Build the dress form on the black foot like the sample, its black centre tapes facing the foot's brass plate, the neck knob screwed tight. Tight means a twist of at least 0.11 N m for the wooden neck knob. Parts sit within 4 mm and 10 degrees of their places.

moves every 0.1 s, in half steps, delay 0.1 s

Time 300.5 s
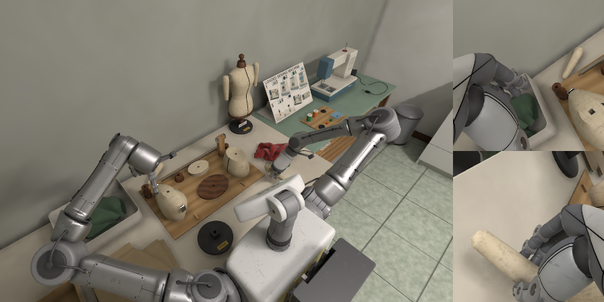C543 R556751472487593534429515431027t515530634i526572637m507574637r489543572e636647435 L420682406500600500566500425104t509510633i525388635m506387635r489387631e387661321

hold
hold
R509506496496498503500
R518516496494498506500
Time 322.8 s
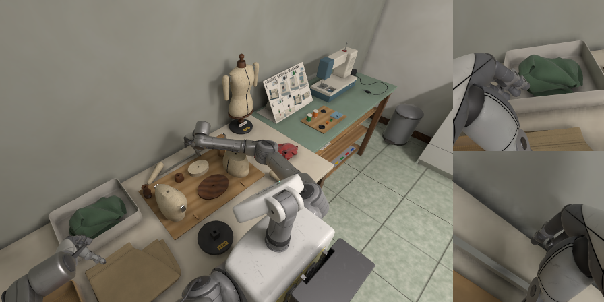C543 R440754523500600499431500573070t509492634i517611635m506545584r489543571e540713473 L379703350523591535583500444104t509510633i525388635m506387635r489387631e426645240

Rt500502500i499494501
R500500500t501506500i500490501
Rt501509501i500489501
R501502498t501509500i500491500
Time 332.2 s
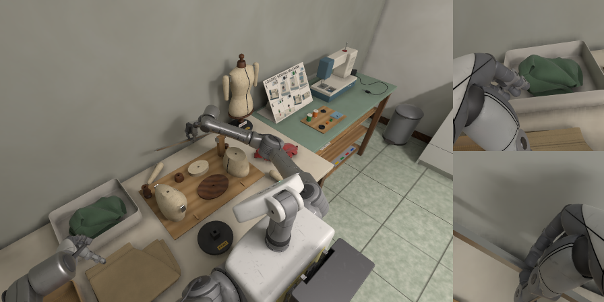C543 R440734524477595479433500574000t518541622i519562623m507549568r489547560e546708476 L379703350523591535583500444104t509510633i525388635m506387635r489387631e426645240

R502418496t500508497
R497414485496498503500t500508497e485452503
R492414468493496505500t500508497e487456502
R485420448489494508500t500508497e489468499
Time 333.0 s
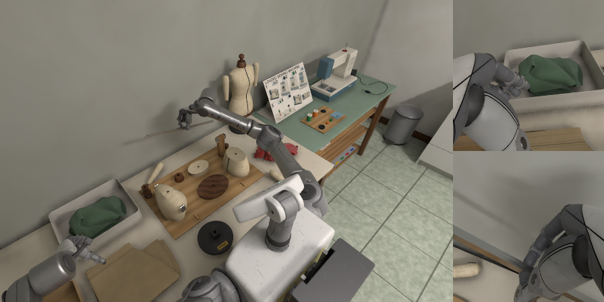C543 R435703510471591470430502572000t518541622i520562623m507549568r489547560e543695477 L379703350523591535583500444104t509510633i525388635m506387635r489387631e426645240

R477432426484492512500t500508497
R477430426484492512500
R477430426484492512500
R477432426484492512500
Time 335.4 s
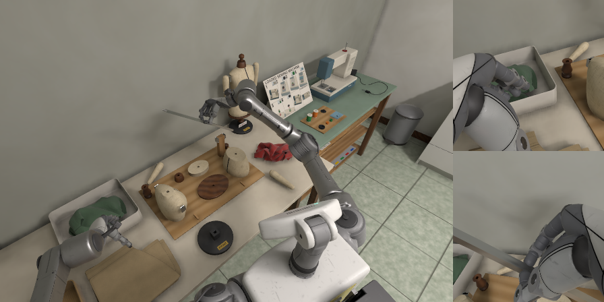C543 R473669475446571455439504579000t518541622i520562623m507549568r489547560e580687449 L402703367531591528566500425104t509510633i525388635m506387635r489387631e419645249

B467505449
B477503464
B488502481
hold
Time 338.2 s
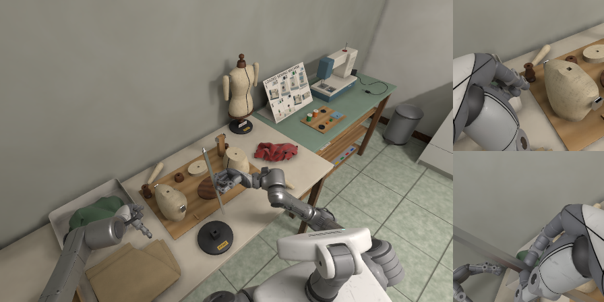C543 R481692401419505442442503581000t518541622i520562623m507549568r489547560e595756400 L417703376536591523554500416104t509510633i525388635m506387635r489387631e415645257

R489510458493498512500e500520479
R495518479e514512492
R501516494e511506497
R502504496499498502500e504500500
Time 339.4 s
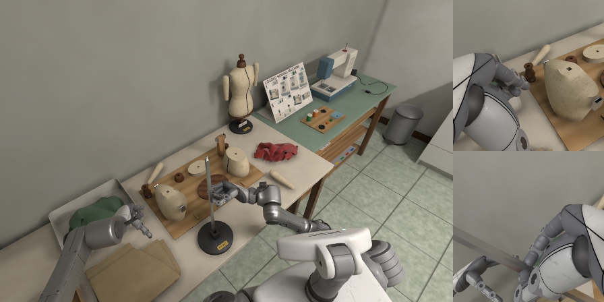C543 R477695391419494442441504581000t518541622i520562623m507549568r489547560e593763393 L417703376536591523554500416104t509510633i525388635m506387635r489387631e415645257

R504502497496502500500e510494508
Re504496505
hold
R503498499
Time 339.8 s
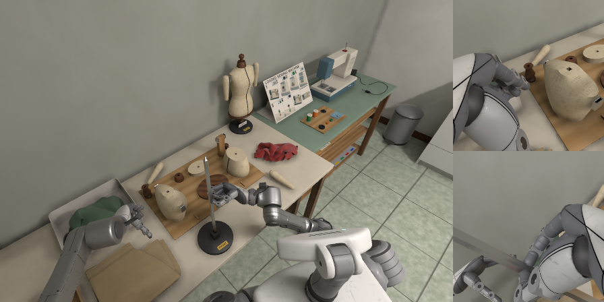C543 R477696391418493443442507581000t518541622i520562623m507549568r489547560e595762394 L417703376536591523554500416104t509510633i525388635m506387635r489387631e415645257

hold
hold
R503502499
R503506499502498501500
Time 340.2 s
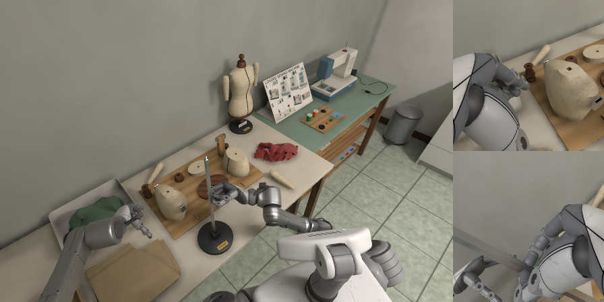C543 R477696391418493443442507581000t518541622i520562623m507549568r489547560e595762394 L417703376536591523554500416104t509510633i525388635m506387635r489387631e415645257

R503510499
R504510497
R504514497
R503518499
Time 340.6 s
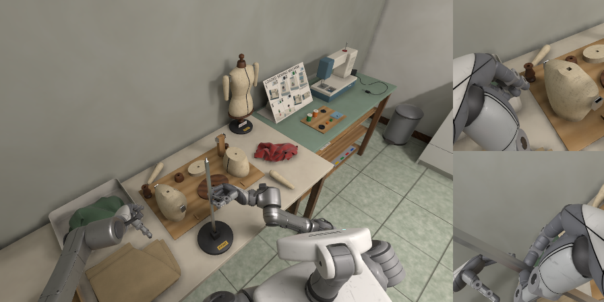C543 R477698391419493442441506581000t518541622i520562623m507549568r489547560e596763393 L417703376536591523554500416104t509510633i525388635m506387635r489387631e415645257

R502522501
R500524500
R500526500
R503526499
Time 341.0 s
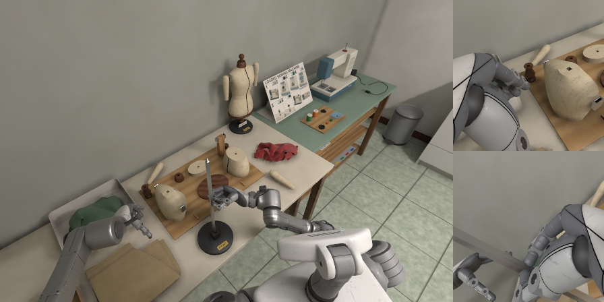C543 R477701391419493442441506581000t518541622i520562623m507549568r489547560e598764392 L417703376536591523554500416104t509510633i525388635m506387635r489387631e415645257

R503524499
R503522499t503508498
R500516500t503508498
Rt503508497
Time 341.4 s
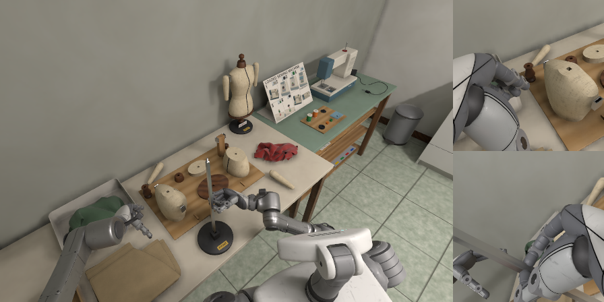C543 R477705391419493442441506581000t518541622i520562623m507549568r489547560e599766389 L418703376536591523554500416104t509510633i525388635m506387635r489387631e415645257

Rt503508497
R503504499t503508497
R503502499t503508497
R503500499t503508497
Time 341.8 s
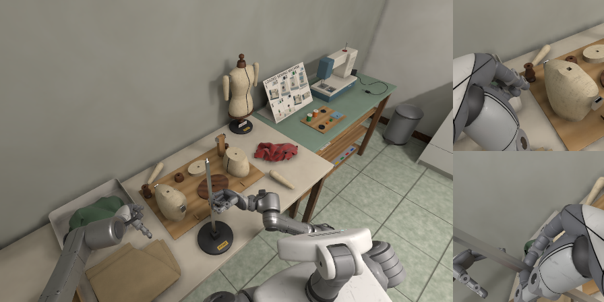C543 R477706391419493442441506581000t518541622i520562623m507549568r489547560e600767389 L417703376536591523554500416104t509510633i525388635m506387635r489387631e415645257

R503498499t503508497
R503496499t503508497
R503494499t503508497
R504494497t503508497
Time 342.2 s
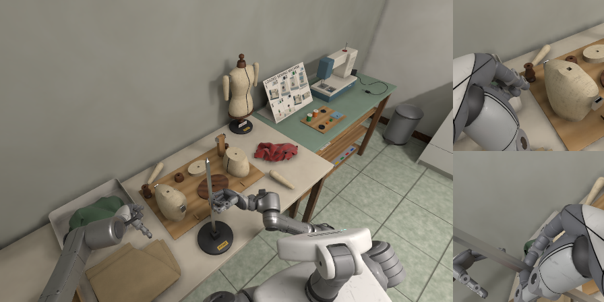C543 R477706391419493442442507581000t518541622i520562623m507549568r489547560e599766389 L417703376536591523554500416104t509510633i525388635m506387635r489387631e415645257

R505494496t503508497
Rt503508497
Rt503508497
Rt503508497
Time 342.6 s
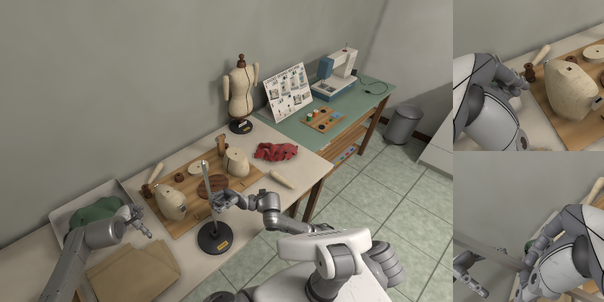C543 R477705391419493442442507581000t518541622i520562623m507549568r489547560e599766389 L417703376536591523554500416104t509510633i525388635m506387635r489387631e415645257

Rt503508497
Rt503508497
R504498497499500502500t504508497
R504498497498502504500t504508497
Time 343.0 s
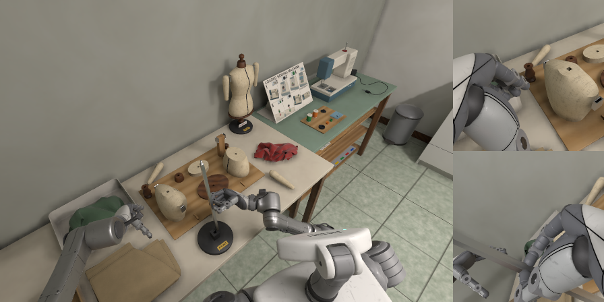C543 R477705391419493442441507581000t518541622i520562623m507549568r489547560e599766389 L417703376536591523554500416104t509510633i525388635m506387635r489387631e415645257

R501496498495502504500t504508497
R501496498495500504500t504508497
R501498498495500504500t504508497
R503498499495502504500t504508497
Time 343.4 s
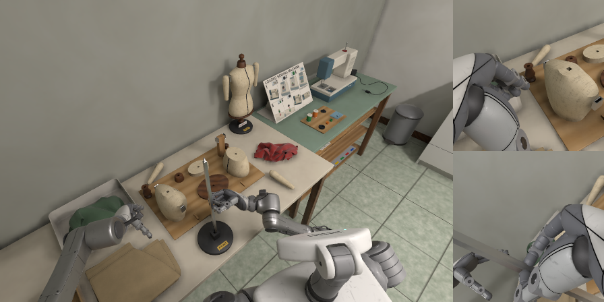C543 R477705391419489443442508581000t518541622i520562623m507549568r489547560e598768387 L417703376536591523554500416104t509510633i525388635m506387635r489387631e415645257

R503498499495502504500t504508497
R501498498t504508497
R501498498498500504500t504508497
Rt504508497
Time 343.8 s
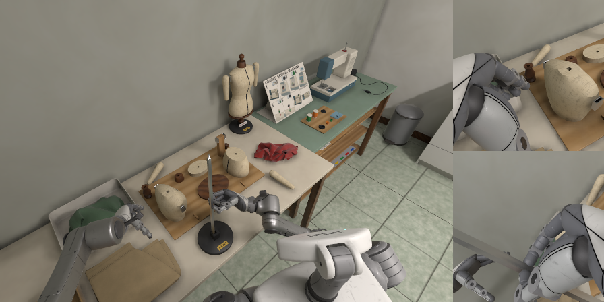C543 R477705391419485444442508581000t518541622i520562623m507549568r489547560e598770384 L417703376536591523554500416104t509510633i525388635m506387635r489387631e415645257

Rt504508497
Rt504508497
Rt504508497
Rt504508497
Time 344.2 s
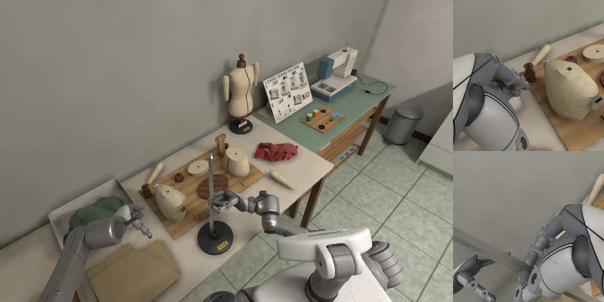C543 R477705391419484444442508581000t518541622i520562623m507549568r489547560e597770384 L417703376536591523554500416104t509510633i525388635m506387635r489387631e415645257

Rt504508497
Rt504508497
Rt504508497
R502498496501500498500t504508497
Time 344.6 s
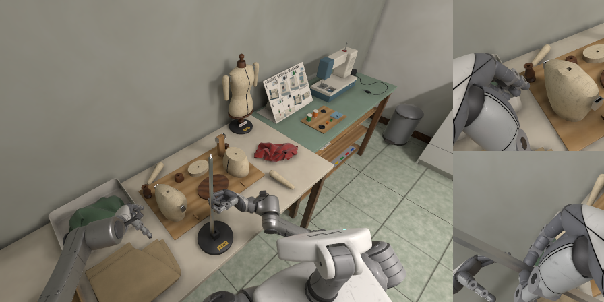C543 R477705391419484444442508581000t518541622i520562623m507549568r489547560e597770384 L417703376536591523554500416104t509510633i525388635m506387635r489387631e415645257

Rt504508497
R504498497503500499500t504508497
R503498499503500499500t504508497
Rt504508497
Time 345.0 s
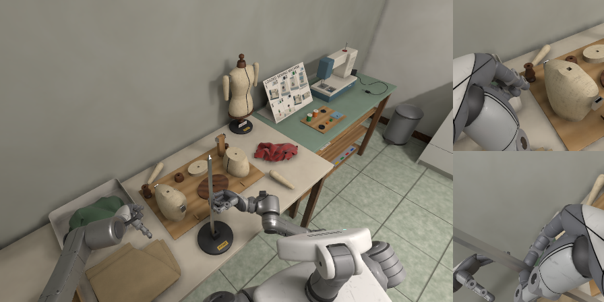C543 R477705391419486444442508581000t518541622i520562623m507549568r489547560e597770384 L417703376536591523554500416104t509510633i525388635m506387635r489387631e415645257

R503498499501500498500t504508497
R504498497t504508497
R504496497501500498500t504508497
Rt504508497
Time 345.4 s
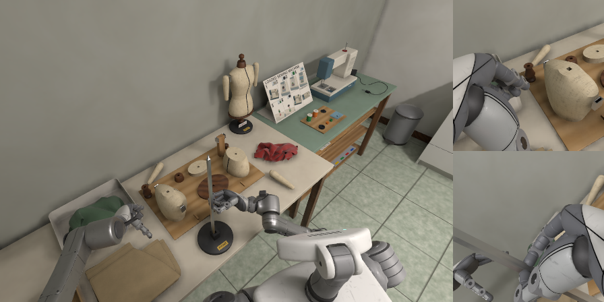C543 R477705391418487444443508581000t518541622i520562623m507549568r489547560e598770385 L417703376536591523554500416104t509510633i525388635m506387635r489387631e415645257

R501498498503500499500t504508497
Rt504508497
R504498497t504508497
Rt504508497
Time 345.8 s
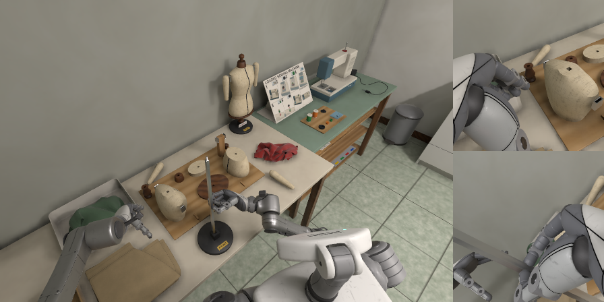C543 R477705391418488444443508582000t518541622i520562623m507549568r489547560e598769386 L417703376536591523554500416104t509510633i525388635m506387635r489387631e415645257

Rt504508497
Rt504508497
Rt504508497
Rt504508497
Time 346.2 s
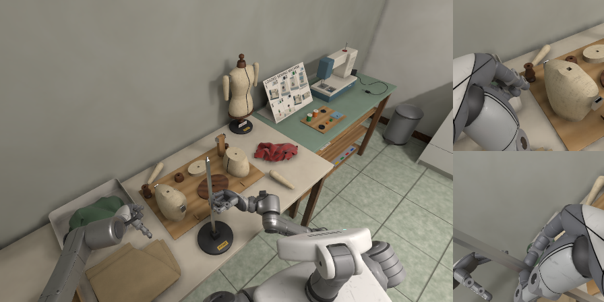C543 R477705391418488444443508582000t518541622i520562623m507549568r489547560e598769385 L417703376536591523554500416104t509510633i525388635m506387635r489387631e415645257

R503496499501500498500t504508497
Rt504508497
R503498499t504508497
Rt504508497
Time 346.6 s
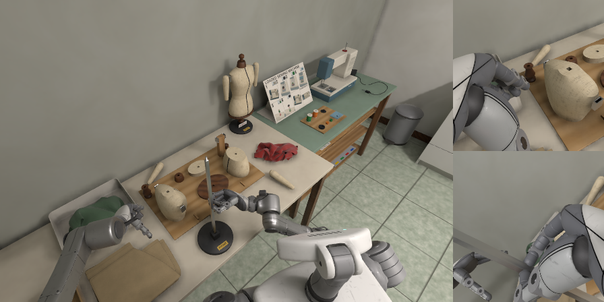C543 R477705391418489444443508582000t518541622i520562623m507549568r489547560e598769386 L417703376536591523554500416104t509510633i525388635m506387635r489387631e415645257

R503502499t504508497
R503502499t504508497
R503502499t504508497
R501502498t504508497
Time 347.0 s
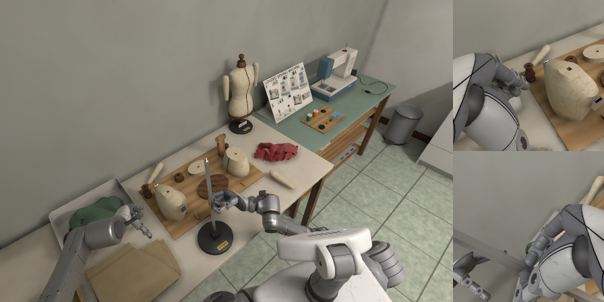C543 R477706391418489444443508582000t518541622i520562623m507549568r489547560e598769386 L417703376536591523554500416104t509510633i525388635m506387635r489387631e415645257

Rt504508497
Rt504508497
R504498497t504508497
Rt504508497
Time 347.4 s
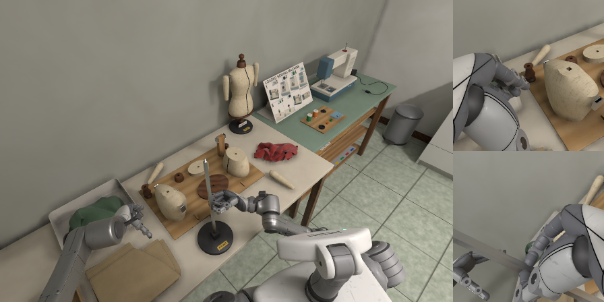C543 R477706391418489444443508582000t518541622i520562623m507549568r489547560e598769386 L417703376536591523554500416104t509510633i525388635m506387635r489387631e415645257

Rt504508497
Rt504508497
R503502499t504508497
R503510499t504508497
R503516499t504508497
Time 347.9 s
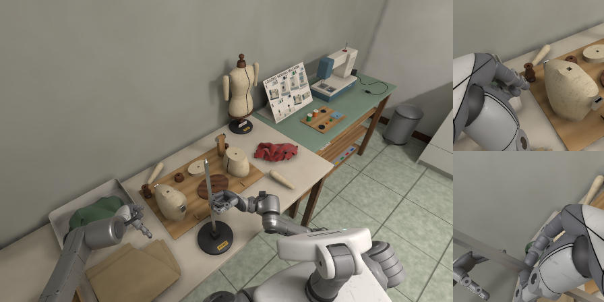C543 R477707391418489444443508582000t518541622i520562623m507549568r489547560e598769385 L417703376536591523554500416104t509510633i525388635m506387635r489387631e415645257

R503518499t504508497
R503518499t504508497
R504520497t504508497
R504520497t504508497
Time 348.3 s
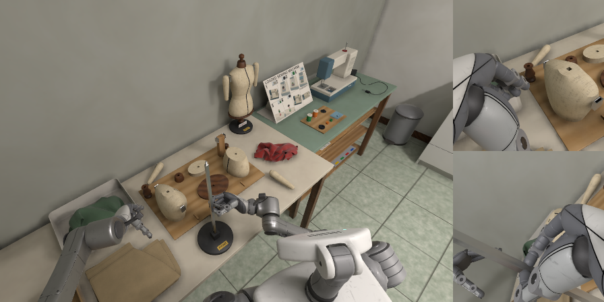C543 R477710391418489444443508582000t518541622i520562623m507549568r489547560e600771383 L417703376536591523554500416104t509510633i525388635m506387635r489387631e415645257

R503518499t504508497
R503512499t504508497
R503506499t504508497
Rt504508497
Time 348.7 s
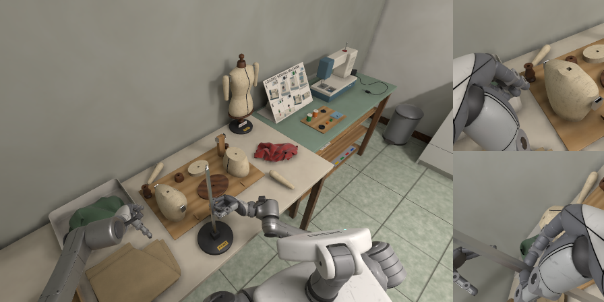C543 R477714391418489444443508582000t518541622i520562623m507549568r489547560e602772382 L417703376536591523554500416104t509510633i525388635m506387635r489387631e415645257

Rt504508497
Rt504508497
Rt504508497
Rt504508497 Lr500509501
Rt504508497 Lr499540495
Rt504508497 Li501500500r500565467
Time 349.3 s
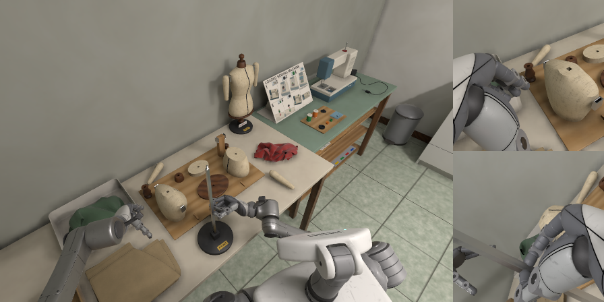C543 R477715391418489444443508582000t518541622i520562623m507549568r489547560e602772382 L417703376536591523554500416104t509510633i525388635m506387635r489394632e415645257

Rt504508497 Lr500553446
Rt504508497 Lr502524454
Rt504508497 Lr501504477
Rt504508497 Lr501501493
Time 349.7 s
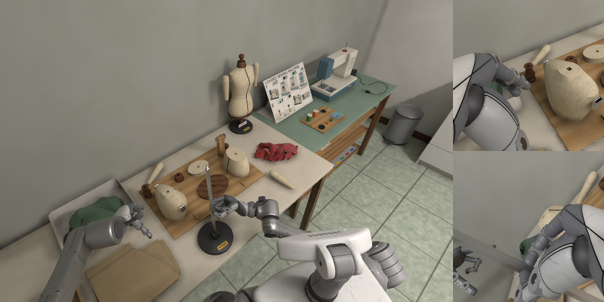C543 R477715391418489444443508582000t518541622i520562623m507549568r489547560e602772382 L417703376536591523554500416104t509510633i526388635m506387635r489457578e415645257

Rt504508497 Lr500499495
Rt502504499i500496498 L498502508500498500500t501495501i500504501m500503500
Rt500501500i500499500 L487512527503492499500t501491501i500508501m500507500
R514500508t500499500i500501500 L474524547504488497500t502489500i500510500m500510500
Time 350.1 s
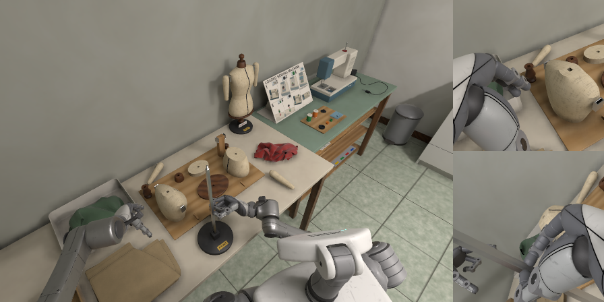C543 R477715391418489444443508582000t518540622i519562623m507549568r489547560e602772382 L417704377535591523555500416100t509507634i526391636m506389635r489456572e415645258

R534502521 L464532565505484496500t502490500i500509499m500510500
R554504534t500499499i500501499e570476531 L461534575505482496500t502491500i500509500m500510500
R567502544501500498500t500497500i500502500m500499502r500499502e587464541 L459536578504480497500t502491500i500509500m500510500
R573494554504500493500t499494500i499506500m500499506r500498505e592448553 L459536578505480498500t501495500i500505500m500505500
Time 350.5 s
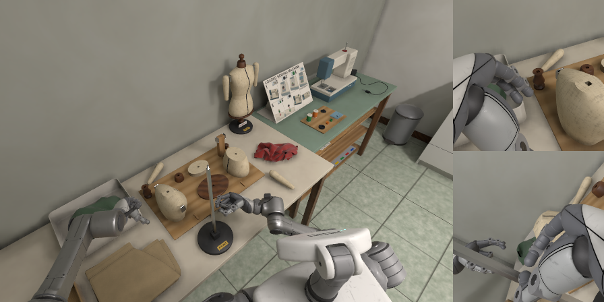C543 R484716396418490444443508582001t518539622i520564623m507549568r489547560e610770384 L409711391536589530563500423074t511493634i526404636m506403635r489456571e406655268

R576480560510502485500t498491500i498509500m500498508r500497507e592424564 L458538577506478497500t501496500i500504500m500505500
R578466566515504476500t498489500i498510500m500499508r500498507 L458538577506478497500t500497500m500502500
R576454569516506470500t498490500i498509500m500500506r500499505 L457538579505480498500t501484499i499508500m500508499r500500498
R575450571518506467500i499505500r500500503 L458538580505480498500t500499500i500502500m500502500r501500500
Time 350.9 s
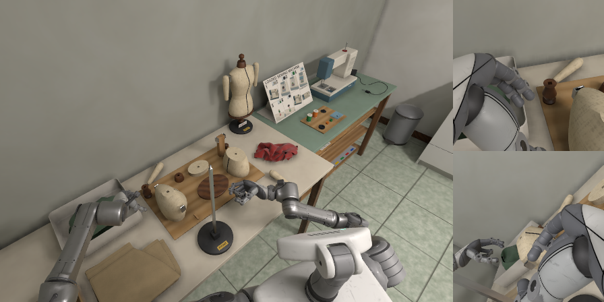C543 R500712409416504445446509584016t516528622i518574623m507546577r489543569e629756396 L400719408534586538574500433062t512487634i526410636m506409635r489456571e397671283

R575448571520506468500r500500502 L458538580505478498500r500500501
R577448567520506468500m500500501 L459538578505478498500r500500501
R580450562519506465500 L459536578505480498500
R584450555519506465500 L460538576506480497500
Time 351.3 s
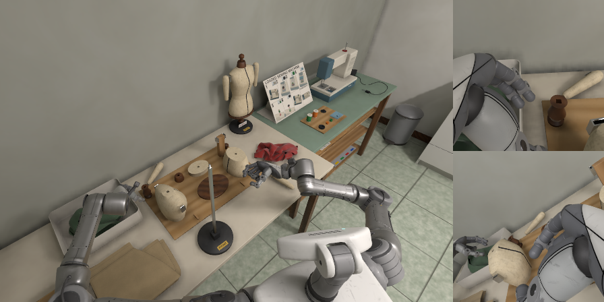C543 R515703424418530451452510587022t515524622i517578623m507547580r489543571e647727408 L391727425530584545582500443060t512487634i526411636m506411635r489456572e395683298

R590452547520506468500 L464542574505480498500
R595452539519506469500 L475548562504484500500
R597452531517506468500 L492552544
R600456521517506468500 L504550525502496501500
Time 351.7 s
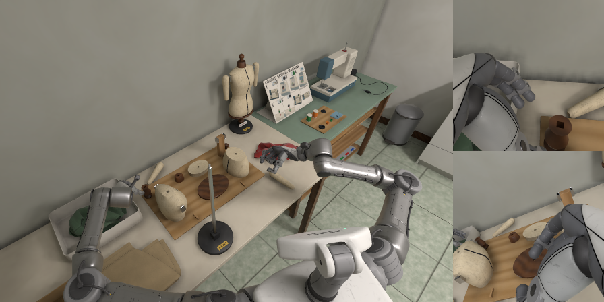C543 R534695434426554461458508591022t515524622i517578623m507547580r489543571e662700407 L384737439527582550588500453060t512487634i526411636m506411635r489456571e396693313

R602458513516506470500 L509542516
R604460507515506472500 L507528508
R605460505515504472500
R605462505516504470500
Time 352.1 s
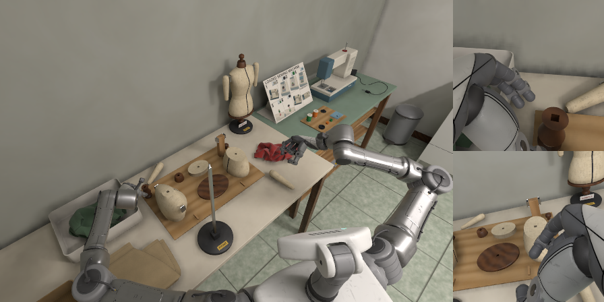C543 R555687437437572471464506593023t515524622i517578623m507547580r489543571e673682396 L385745443526582551589500454060t512487634i526411636m506411635r489456571e397698318

R603462504515504472500
R594464504514504474500
R584470505512504477500
R569476503511504481500
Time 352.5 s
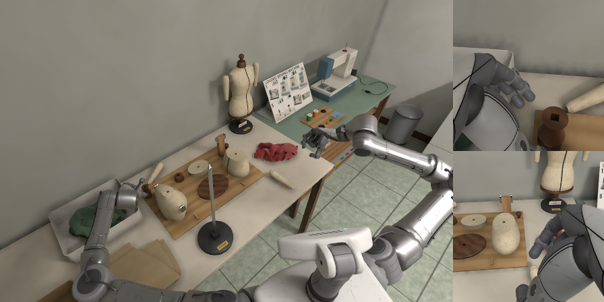C543 R576680439451585481468502595023t515524622i517578623m507547580r489543571e682670383 L385745443526582551589500454060t512487634i526411636m506411635r489456571e397698318

R554480502509502484500
R537488500504502489500
R518494501
hold
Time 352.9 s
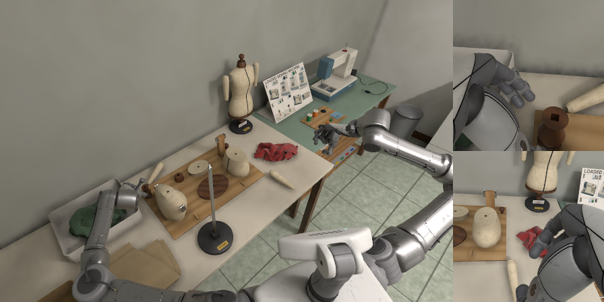C543 R586677439459590486470501595023t515524622i517578623m507547580r489543571e685665376 L385745443526582551589500454060t512487634i526411636m506411635r489456571e397698318

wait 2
L501498498
hold
R500500496
hold
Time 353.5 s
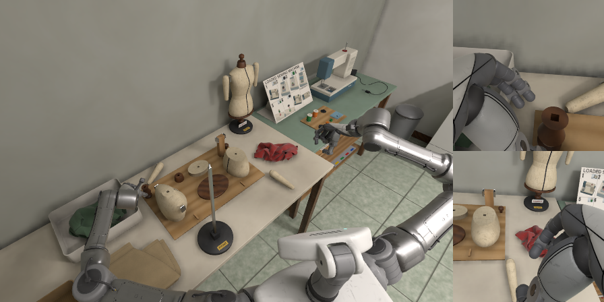C543 R586677440459590486470501595023t515524622i517578623m507547580r489543571e684665376 L385745443526582551589500454060t512487634i526411636m506411635r489456571e397698318

hold
hold
L503502506495502504500
L506508515489504508500
L510514519485506507500
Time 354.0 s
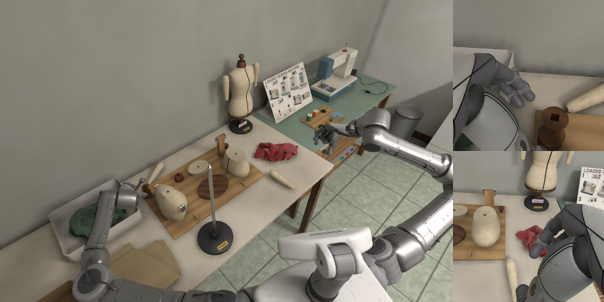C543 R586677439459590486470501595023t515524622i517578623m507547580r489543571e684665376 L385745443526583550589500454060t512487634i526411636m506411635r489456571e398698319

L512518520484506509500
L510524519487504507500
L511528517493504505500
L509528512496502503500
